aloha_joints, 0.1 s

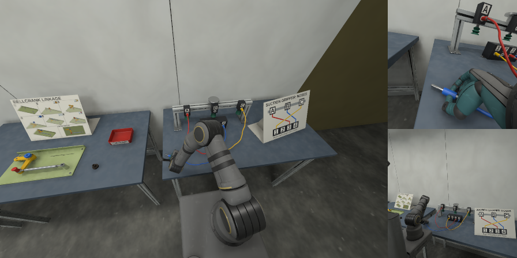R joints -9 63 27 112 36 -52 15, 475 235 -1, 28 47 -84, 85 -52 0, 3, tips 15 26 90, 16 46 92, 5 37 55. Torso joints 593. Base. Head -9 49. Camera 17 148 783, 65 -10 -75, -15 -99 0
[-0.152, 1.093, 0.466, 1.959, 0.636, -0.902, 0.266, 0.04, 0.015, 0.026, 0.090, 0.016, 0.046, 0.092, 0.005, 0.037, 0.055, 0.593, 0.000, 0.000, 0.000, -0.150, 0.850]

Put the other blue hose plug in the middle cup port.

[-0.120, 1.029, 0.478, 2.011, 0.629, -0.883, 0.278, 0.00, 0.015, 0.034, 0.086, 0.018, 0.035, 0.085, 0.005, 0.038, 0.053, 0.593, 0.000, 0.000, 0.000, -0.150, 0.850]
